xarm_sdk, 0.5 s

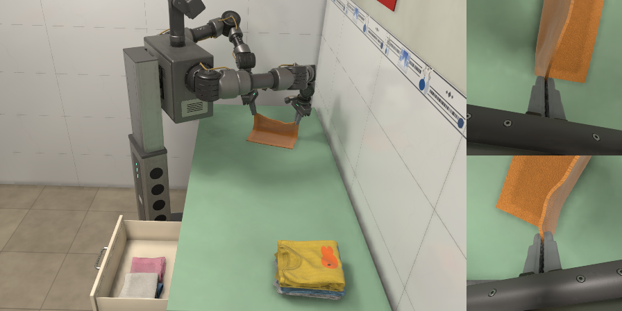R 639 -108 897, -1 21 -98, 8 97 21, 3. L 484 61 907, 25 -10 -96, -76 -64 -13, 2. Base. Camera -548 -1575 1838, 41 74 -53, 88 -47 3
right.set_servo_cartesian([639.0, -107.5, 897.0, 167.8, -1.7, 175.8])
right.set_gripper_position(21)
left.set_servo_cartesian([483.7, 61.2, 906.9, -172.5, -13.6, -51.8])
left.set_gripper_position(18)
base.move(0.0, 0.0, 0.0)

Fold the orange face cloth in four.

right.set_servo_cartesian([613.4, -132.7, 869.0, 161.3, 3.1, 172.5])
right.set_gripper_position(1)
left.set_servo_cartesian([448.8, 30.6, 874.3, -163.5, -16.9, -55.3])
left.set_gripper_position(0)
